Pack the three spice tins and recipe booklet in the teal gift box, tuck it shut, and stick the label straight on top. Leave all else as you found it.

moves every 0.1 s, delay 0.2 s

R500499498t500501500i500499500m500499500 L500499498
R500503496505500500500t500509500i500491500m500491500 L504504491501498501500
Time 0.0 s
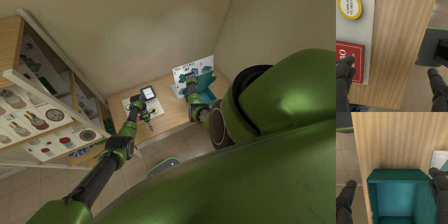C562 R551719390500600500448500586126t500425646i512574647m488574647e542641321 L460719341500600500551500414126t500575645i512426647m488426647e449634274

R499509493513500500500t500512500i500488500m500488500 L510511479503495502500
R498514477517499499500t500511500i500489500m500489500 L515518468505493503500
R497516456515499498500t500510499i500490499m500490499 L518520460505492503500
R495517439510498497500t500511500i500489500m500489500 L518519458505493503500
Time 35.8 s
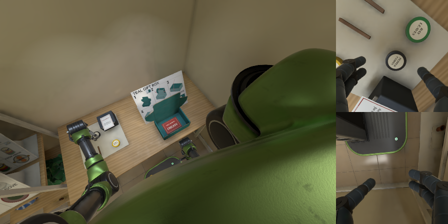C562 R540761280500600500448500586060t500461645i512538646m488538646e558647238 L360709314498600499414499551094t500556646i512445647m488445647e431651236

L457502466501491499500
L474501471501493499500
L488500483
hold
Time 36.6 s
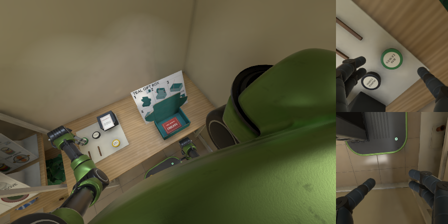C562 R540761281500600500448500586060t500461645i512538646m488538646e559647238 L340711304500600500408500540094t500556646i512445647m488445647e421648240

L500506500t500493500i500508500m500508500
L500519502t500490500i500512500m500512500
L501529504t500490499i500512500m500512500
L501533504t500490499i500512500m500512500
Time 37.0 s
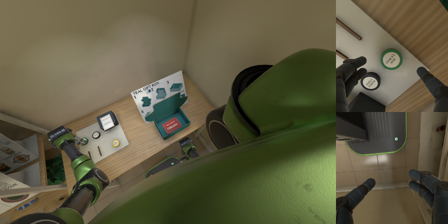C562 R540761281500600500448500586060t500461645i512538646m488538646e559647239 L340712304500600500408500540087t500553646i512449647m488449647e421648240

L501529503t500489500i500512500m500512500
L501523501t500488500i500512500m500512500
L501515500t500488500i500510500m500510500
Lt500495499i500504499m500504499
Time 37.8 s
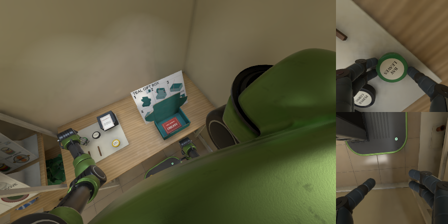C562 R540761281500600500448500586060t500461645i512538646m488538646e558647239 L340725306500600500409500540051t500535645i512467646m488467646e418646243

Lt500490498i500509499
Lt500489498i500510499m500509499
L501500499
L502490499t500488497i500511498m500511498
L504479499500502501500t500487497i500512498
L516470502502508502500
L531468505503515502500t500485497i500513498m500512498
L548472507503518502500t500484497m500513498
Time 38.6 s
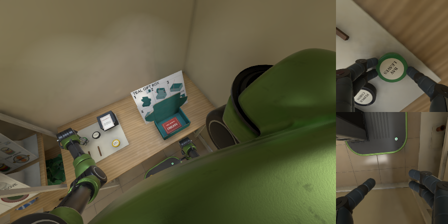C562 R540761280500600500448500586060t500461645i512538646m488538646e559647238 L341722306500600500409500541050t500534645i512467646m488468646e419647242

L558476507502517502500i500514497m500514497
L564480506501515502500t500483496i500515497
L566483505501513501500t500482496i500516497m500515497
R500500500 L568486503501512501500
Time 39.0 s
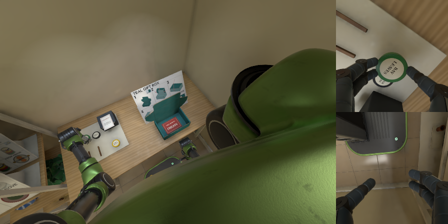C562 R540761280500600500448500586060t500461645i512538646m488538646e559647238 L353713308497600503417496556049t500534645i512467647m488468647e429651235

L568487501501511500500t500480495i500517496m500516496
L569489499501511500500
L569490497501510500500t500479495i500518496m500517496
L569491496500510501500
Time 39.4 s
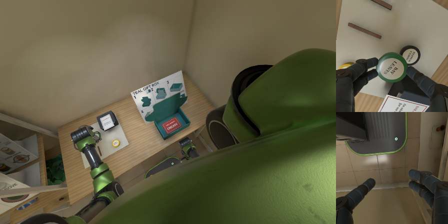C562 R540761281500600500448500586060t500461645i512538646m488538646e559647238 L372708309496600505425494566049t500534645i512468647m488468647e441654225

L569492496500509501500
L568492495500509500500
L568494494500509500500
L568494494501509500500
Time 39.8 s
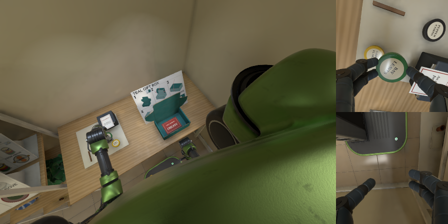C562 R540761281500600500448500586060t500461645i512538646m488538646e558647239 L394705309495600506433493574049t500534645i512468647m488468646e448655214

L569495494500509500500
L569496494500509500500
L569496495500509500500
L569497496500508500500
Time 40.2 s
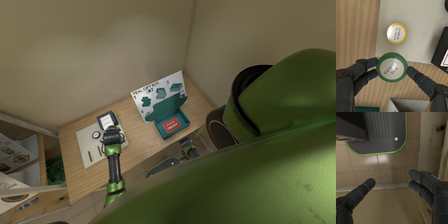C562 R540761281500600500448500586060t500461645i512538646m488538646e558647239 L417703307495600506441492581049t500534645i512468647m488468646e449654205

L569498497500508499500
L569498499499508499500
L569498502499509499500
L569498505499509500500
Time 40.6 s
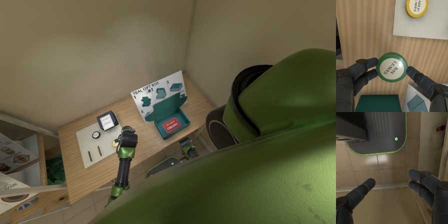C562 R540761281500600500448500586060t500461645i512538646m488538646e558647239 L443702306494600507451491587049t500534645i512468647m488468646e445654201

L569499507499509500500
L568499512499509499500
L567499515499509499500
L566499521499509499500
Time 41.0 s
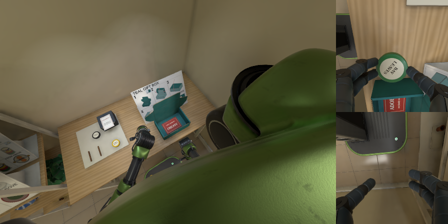C562 R540761281500600500448500586060t500461645i512538646m488538646e558647239 L465701307494600507460492591049t500534645i512468647m488468646e443655207

L564499525499509499500
L562499531499509499500
L559499535498509499500
L555499540498509499500
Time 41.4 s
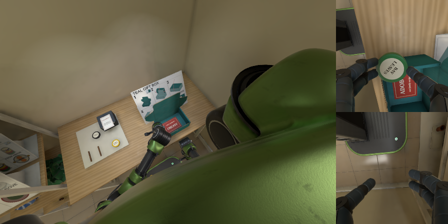C562 R540761281500600500448500586060t500461645i512538646m488538646e558647239 L487701313495600506469493595049t500534645i512468647m488468646e449655220

L551499545498509499500
L546499549498509498500
L542499552498509498500
L536502552498510497500
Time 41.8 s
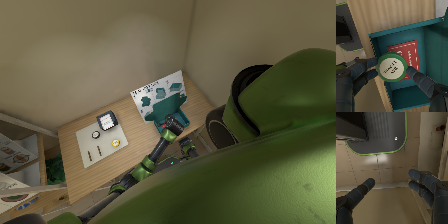C562 R540761281500600500448500586060t500461645i512538646m488538646e558647239 L506701325496600504479495598049t500534645i512468647m488468646e461652236

L529504549498511497500
L518504534498509498500
hold
L502500505
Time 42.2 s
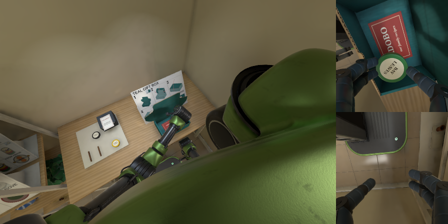C562 R539761280500600500448500586060t500461645i512538646m488538646e558647238 L519702342498600501490499599049t500534645i512468647m488468646e472643253

hold
L500499499501500499500
hold
hold
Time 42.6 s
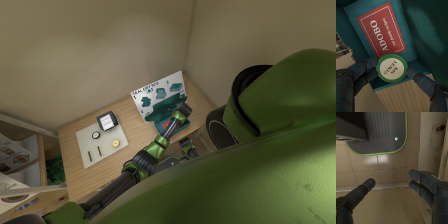C562 R539761280500600500448500586060t500461645i512538646m488538646e558647238 L521703347499600500495500600049t500534645i512468647m488468646e475640258

L500516499
L500532499
L500547499
L500550499
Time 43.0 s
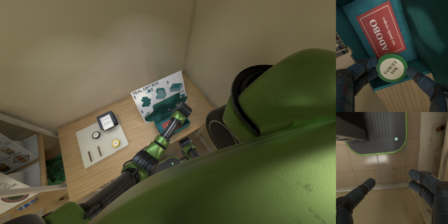C562 R540761280500600500448500586060t500461645i512538646m488538646e558647238 L521704347500600500495500600049t500534645i512468647m488468646e475640258

L500544499
L500533499
L500520499
hold
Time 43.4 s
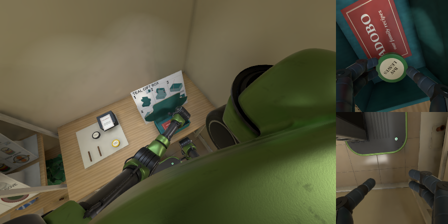C562 R540761280500600500448500586060t500461645i512538646m488538646e558647238 L521718347500600500495500600049t500534645i512468647m488468646e477638261

hold
hold
hold
L499499499t500489498i500510498m500509498
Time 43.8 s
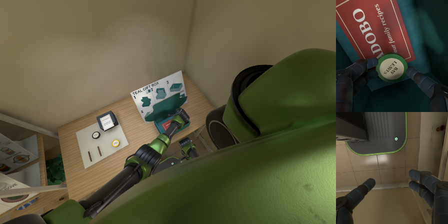C562 R539761280500600500448500586060t500461645i512538646m488538646e558647238 L521724347500600500495500600049t500534645i512468647m488468646e478636263

L499498499t500499500i500501500m500501500
L499497499t500501500i500498500m500498500
L499493499t500502500i500497500m500497500
L500482499t500503500i500496500m500496500
L500469498t500508500i500492500m500491500
L500456497500499500500t500516500i500484500m500484500
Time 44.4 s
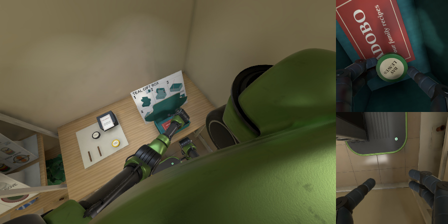C562 R539761280500600500448500586060t500461645i512538646m488538646e558647238 L521724347500600500495500600053t500536645i512465647m488466647e478636262

L499449493501498501500t500517500i500482500m500482500
L494452478503494503500
L488459462506490505500
L477468450506488505500
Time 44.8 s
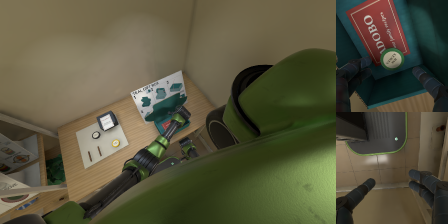C562 R539761280500600500448500586060t500461645i512538646m488538646e558647238 L521712347500600501494499600081t500550645i512452647m488452647e475640258

L467474446506488505500
L456480448505489504500
L449484453504490503500
L442488461503491502500
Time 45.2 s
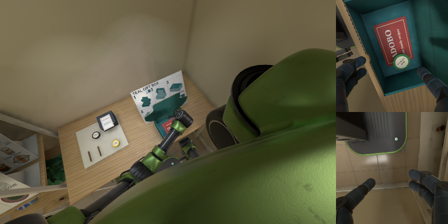C562 R539761280500600500448500586060t500461645i512538646m488538646e558647238 L517701336495600507484493598093t500555645i512445647m488446647e468648244

L437491468502491502500
L433494475502491501500
L432496479502492501500
L431498484502492501500
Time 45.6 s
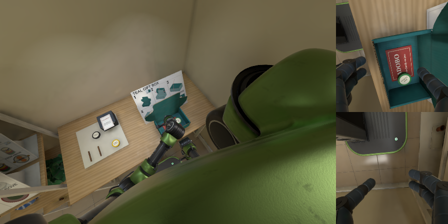C562 R540761281500600500448500586060t500461645i512538646m488538646e558647239 L498695320492599511473487595093t500555645i512445647m488445647e456654229

L430499488501493501500
L429500493501493501500
L429501495501493500500
L429502498502493500500
